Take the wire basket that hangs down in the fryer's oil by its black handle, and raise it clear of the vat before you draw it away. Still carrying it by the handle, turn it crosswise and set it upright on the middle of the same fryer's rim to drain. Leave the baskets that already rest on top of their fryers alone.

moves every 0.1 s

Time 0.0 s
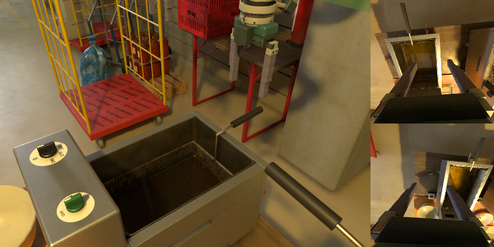C536 R481566473500600500558500419080e457515523 L534581395500600500558500419080e583518419

hold
hold
L498501499499500501500
L495502497498501502500
L492503494497502504500
L489505492495503506500
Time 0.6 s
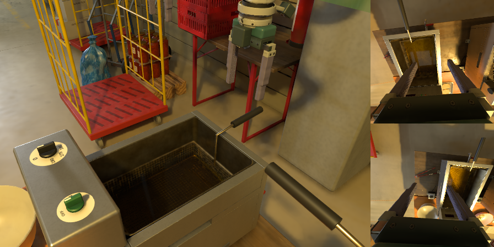C536 R481566473500600500558500419080e457515523 L531582393496600496557499418080e583518420

L486505491494504507500e501498500
L483505490493505508500e500497499
L480505488492506510500e502498500
L477505488490508511500e502498500
L475503488489509512500e503499501
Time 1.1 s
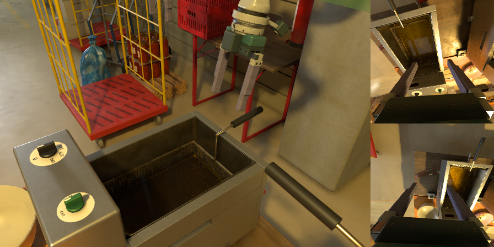C536 R481566473500600500558500419080e457515523 L521585387478596483547495412080e584517419

L473501489489510514500e504498501
L471499491488512515500e504498501
L470496493488513516500e504498501
L470495497488514517500e504498501
L474494501488514517500e505497501
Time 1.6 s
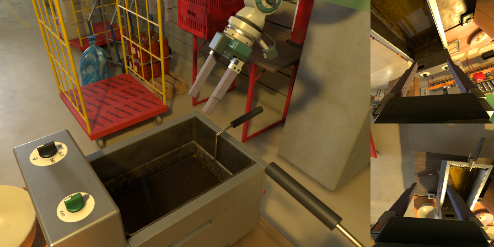C536 R481566473500600500558500419080e457515523 L506584384450582473530488405080e585517420

L478494505488513517500e504498501
L483496509490513516500e503500501
L489500515492514515500e505499502
L496502521495515515500
L502504529498516514500
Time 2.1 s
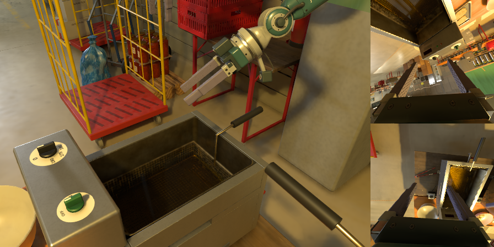C536 R481566473500600500558500419080e457515523 L499584392420557480508477403080e587516421

L509505536501517513500
L516507544505518511500
L524509552509519509500
L532509558512520507500
L539506560515520505500
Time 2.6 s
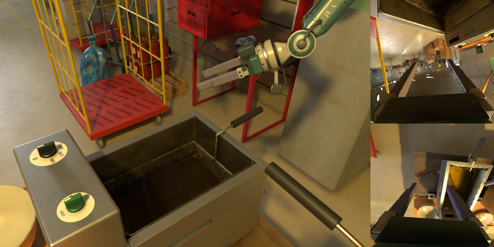C536 R481566473500600500558500419080e457515523 L511588418411542517477490403080e591515422

L545503561519520503500
L549498560521520502500
L551492556521519500500
L552487551522517499500
L551484546522515498500
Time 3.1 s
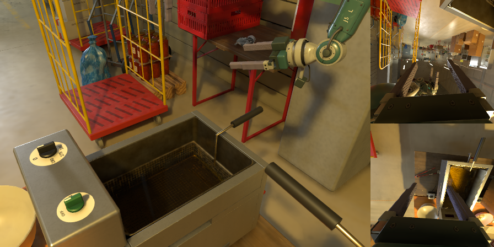C536 R481566473500600500558500419080e457515523 L536585446421528555450521416080e595515424

L550481541523514496500
L547479534522513495500
L542479528521511495500
L537481523519508494500
L531483519517507494500
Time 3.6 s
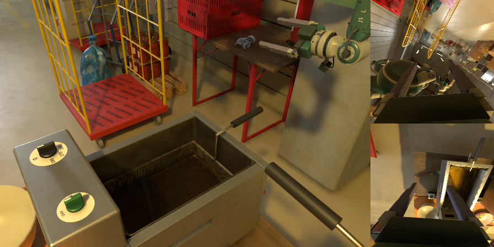C536 R481566473500600500558500419080e457515523 L562573464437507578439558446080e597514425

L524486513513505495500
L516489509510504496500
L510493505506502497500
L504497502
hold
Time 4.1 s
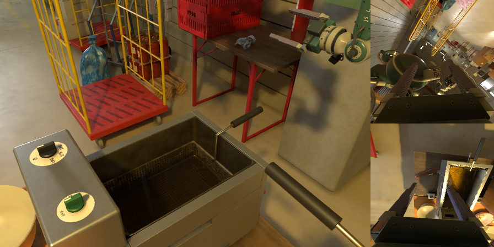C536 R481566473500600500558500419080e457515523 L568569468441500581440567456080e598514426

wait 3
R500501500 L500501500
R500504500e500504500 L500504500e499505500
R500508500e500508500 L500508500e500509500
R500513500e500513500 L500513500e500513500
R500517500e500517500 L500517500e500518500
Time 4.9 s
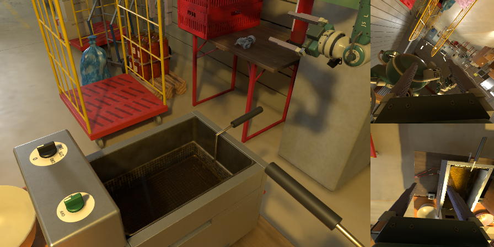C536 R481569473500600500558500419080e457518523 L568572468441500581440567456080e597518426

R500521500e500520500 L500521500e499522500
R500524500e500522501 L500524500e499525500
R500523500e500522501 L500523500e499524500
R500521500e500520500 L500521500e500521500
R500520500e500520500 L500520500e500520500
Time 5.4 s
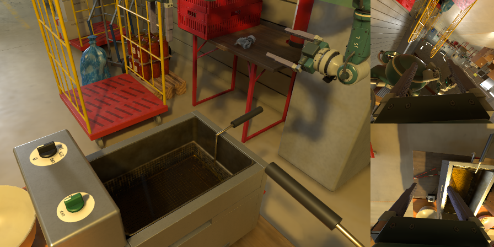C536 R481582473500600500558500419080e458530523 L568585468441500581440567456080e597530426

R500518500e500519500 L500518500e500519500
R500518500e500518500 L500518500e500518500
R500518500e500518500 L500518500e500519500
R500518500e500518500 L500518500e500519500
R500517500e500517500 L500517500e501517500
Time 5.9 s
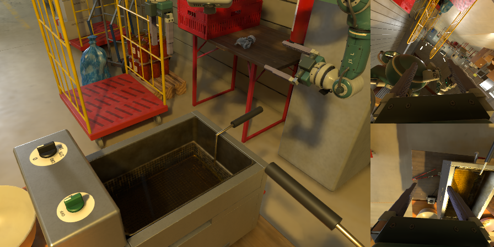C536 R481592473500600500558500419080e458540523 L568595468441500581440567456080e597540426

R500517500e499517500 L500517500e501518500
R500519500e500520500 L500520500e500520500
R500520500e500521500 L500520500e500521500
R500519500e500519500 L500519500e500519500
R500519500e500519500 L500518500e500519500
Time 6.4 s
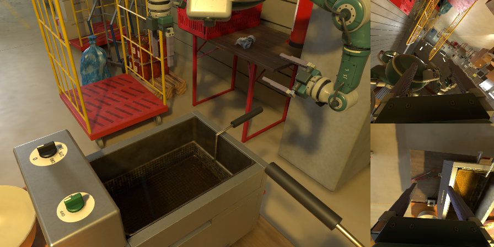C536 R481601473500600500558500419080e458550523 L568604468441500581440567456080e597550426

R500518500e500518500 L500518500e500519500
R500518500e500518500 L500518500e500518500
R500517500e499517500 L500517500e500518500
R500518500e500518500 L500518500e500519500
R499517500e500518500 L500518500e500518500
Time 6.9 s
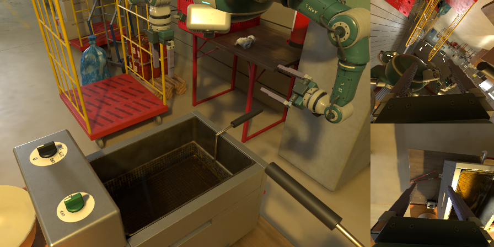C536 R481612473500600500558500419080e458560523 L568615468441500581440567456080e597560426

R500519500e500518500 L500519500e500519500
R500519500e500519500 L500519500e500520500
R500518500e500519500 L500518500e500519500
R500517500e500518500 L500517500e500518500
R500517500e500517500 L500516500e501517500
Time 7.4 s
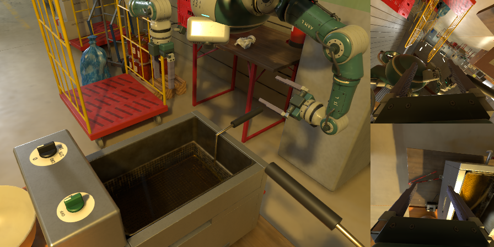C536 R481621473500600500558500419080e458570523 L568625468441500581440567456080e597570426

R500515500e499516500 L500515500e501515500
R500511500e499514499 L500512500e502512499
R500507500 L500507500e501507499
Le501503500
hold
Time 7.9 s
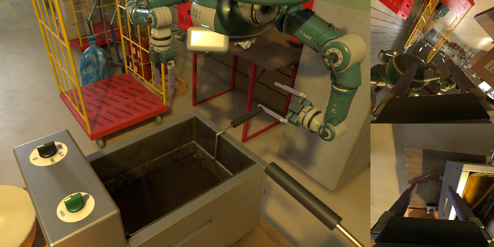C536 R481627473500600500558500419080e457576523 L568630468441500581440567456080e598575426

hold
hold
R495501505 L494501496
R490502512 L487502491500500501500
R482503521 L482502488
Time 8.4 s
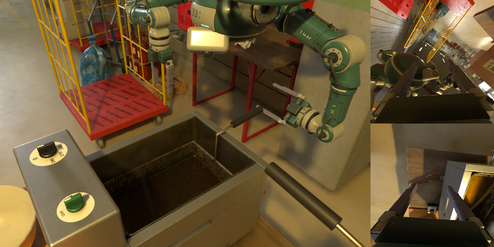C536 R479627475500600500558500419080e456576525 L566630466441500581440567456080e597575425

R476504528 L480502486
R472505533 L479503485499500501500
R470505535 L479503485
R468505536 L480502486
R468505537 L479502485499500501500
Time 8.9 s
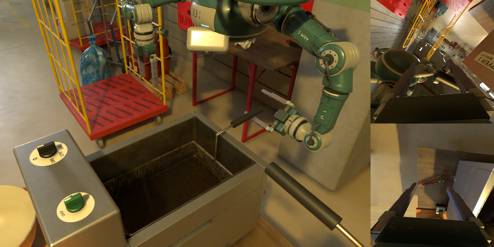C536 R463629493500600499558499419080e449577546 L555631458442500581439565456080e594578424

R468505536 L479503485
R468505536 L479503485
R469505536 L479502486500499501500
R469505537 L479502486499499501500
R471504534 L482503487
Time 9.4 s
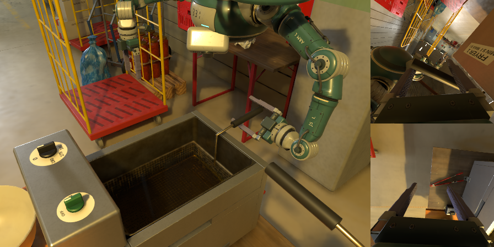C536 R446632513500600499558499419080e449576569 L543633450441500581438564455080e589582423

R473503530 L485502489
R479503523 L488501492500500501500
R487502515 L492501494
R493501508 L496501497
hold
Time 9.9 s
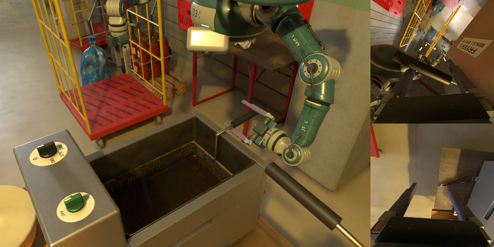C536 R437633524500600500558500419080e452574577 L538633446442500581437563455080e585585422

hold
hold
L500500500500500500493
hold
hold
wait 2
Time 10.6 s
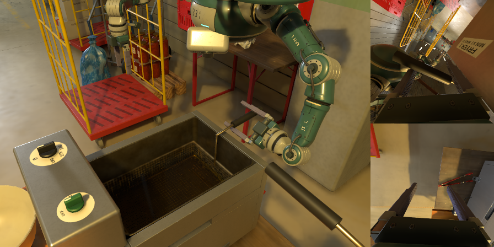C536 R437633524500600500558500419080e452574577 L538633446441500581437563455073e585585422

L500500500500500500493
hold
L500500500500500500493
hold
L500501500499500500493
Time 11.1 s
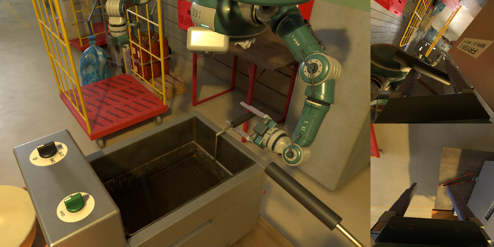C536 R437633524500600500558500419080e452574577 L538633446442500581437564455063e585585422

hold
hold
hold
L499500499498500503493
hold
L499500499
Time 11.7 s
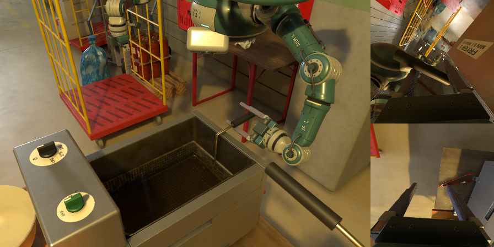C536 R437633524500600500558500419080e452574577 L538633446442500581439565456060e585585422

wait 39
R500499500e500497501
R500496500e500492500 L499496499e499496500
R500491500e500489500 L499491499e500491500
R500486500e500485500 L499484500e501485500
R500481500e500481500 L500479500e501480500
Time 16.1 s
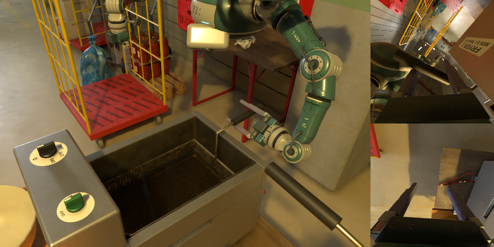C536 R437630524500600500558500419080e452569578 L538631446442500581440567456060e585582422

R499477499e500478500 L500475499e502475499
R500476499e500479500 L499474498e503475499
R500477500e500480500 L499475499e503476500
R500478500e500479500 L500476500e502476500
R500480499e500479500 L500479499e500479500
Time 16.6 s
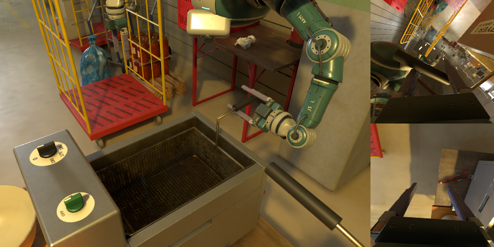C536 R437617524500600500558500419080e451558578 L538617446442500581439567456060e586569422

R500480499e500479500 L499479499e500479500
R500479499e500479500 L499478499e501478500
R500480499e500480500 L500478499e501479500
R500480500e500480500 L500478499e501479500
R500480500e500480500 L499479500e500479500
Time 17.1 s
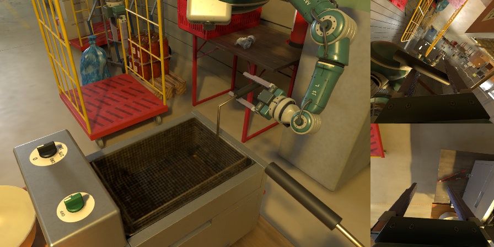C536 R437605524500600500558500419080e451546578 L538606446442500581440567457060e586558422

R499480499e500479500 L499479499e500479500
R499479499e500479500 L499478499e501478500
R500479499e500480500 L500478499e502478500
R500481500e500481500 L500480499e501480500
R500482500e500482500 L500481499e500481500
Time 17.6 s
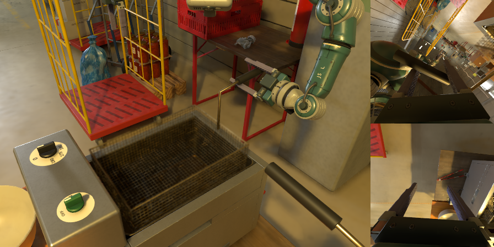C536 R437595524500600500558500419080e451535577 L538596446442500581440567457060e586547422

R500481500e500481500 L499480499e501480500
R500482499e500481500 L499480499496500505500e501480500
R500482499e500482500 L499481500e501481500
R500482500e500482500 L500480500e501480500
R500483500e500482500 L500481499e499481500
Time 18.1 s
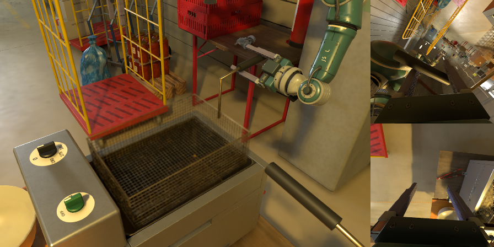C536 R437584524500600500558500419080e451525577 L538585446441500581440567457060e586537422

R500486500e500482500 L500485499e497485501
R500491499e500487500 L499491499e497490501
hold
hold
R499499500 L500497499
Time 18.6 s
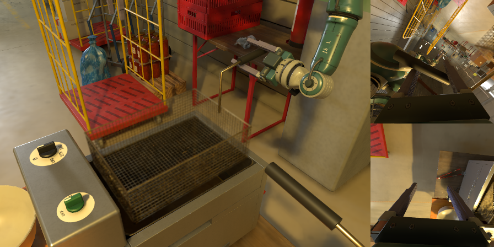C536 R437581524500600500558500419080e451520577 L538581446442500581440567457060e584533422

L500497499
hold
hold
hold
hold
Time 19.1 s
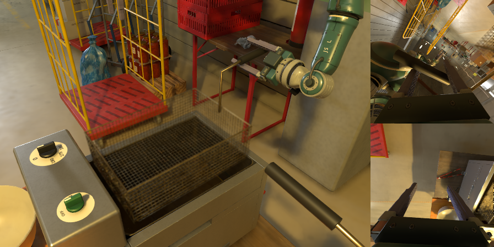C536 R437580524500600500558500419080e452520577 L538581446441500581440567457060e585532422

hold
hold
hold
hold
hold
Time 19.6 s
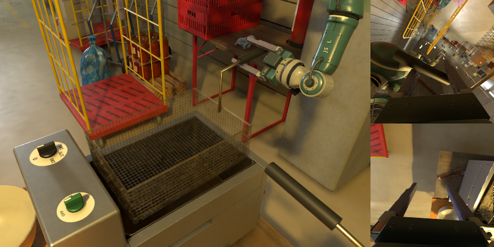C536 R437580524500600500558500419080e452520577 L538581446441500581440567457060e585533422

hold
hold
hold
hold
hold
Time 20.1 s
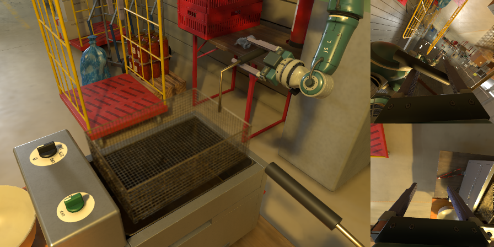C536 R437580524500600500558500419080e452520577 L538581446441500581440567457060e585532422

hold
hold
hold
hold
hold
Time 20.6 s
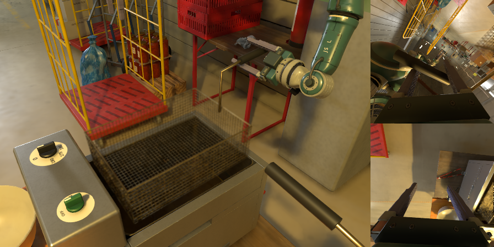C536 R437580524500600500558500419080e452520577 L538581446441500581440567457060e585532422

hold
hold
hold
hold
hold
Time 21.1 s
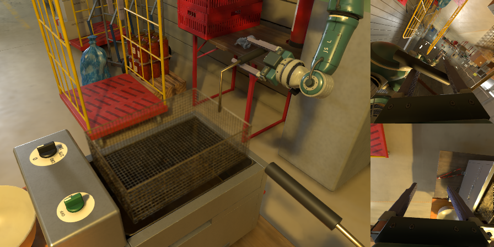C536 R437580524500600500558500419080e452520577 L538581446441500581440567457060e585532422

hold
hold
hold
hold
hold
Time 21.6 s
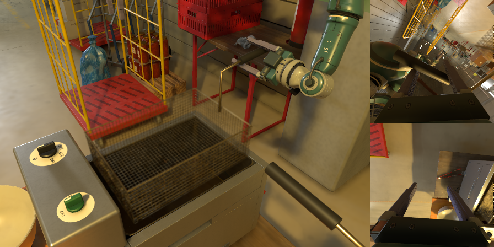C536 R437580524500600500558500419080e452520577 L538581446441500581440567457060e585532422

hold
hold
hold
hold
hold
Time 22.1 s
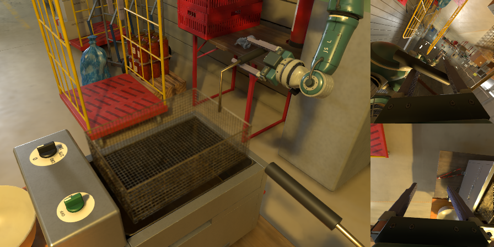C536 R437580524500600500558500419080e452520577 L538581446441500581440567457060e585532422

hold
hold
hold
hold
hold
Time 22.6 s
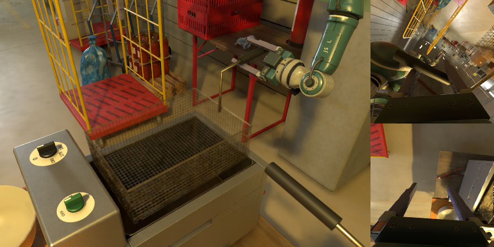C536 R437580524500600500558500419080e452520577 L538581446441500581440567457060e585532422

hold
hold
hold
hold
hold
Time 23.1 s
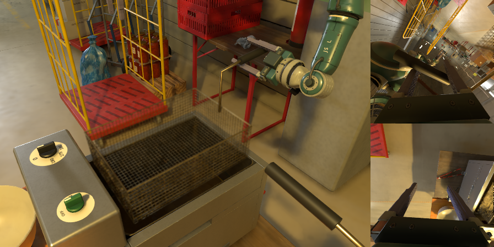C536 R437580524500600500558500419080e452520577 L538581446441500581440567457060e585532422

hold
hold
hold
hold
hold
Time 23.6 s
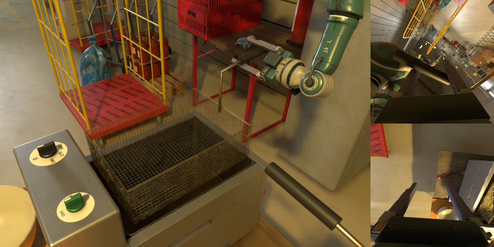C536 R437580524500600500558500419080e452520577 L538581446441500581440567457060e585532422

hold
L500497499494500507500
L499495500493499509500
L496496502493498509500
L493498506495496507500
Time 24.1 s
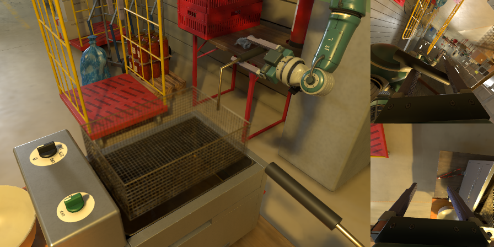C536 R437580524500600500558500419080e452520577 L537580446441500580438564454060e586531422

L489497512496494505500
L486496517496491504500
L482494522496489505500
L478492526496487505500
L473491528495485505500
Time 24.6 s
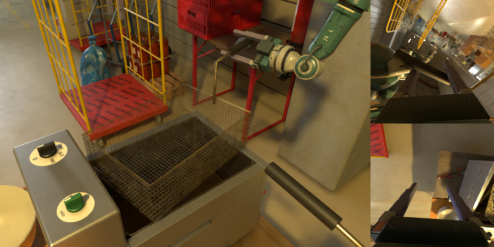C536 R437580524500600500558500419080e452520577 L530579455426500568448564443060e592526423

L469492527495484505500
L466494524495485505500
L464496520495485504500
L461497516494485503500
L458497512494484503500
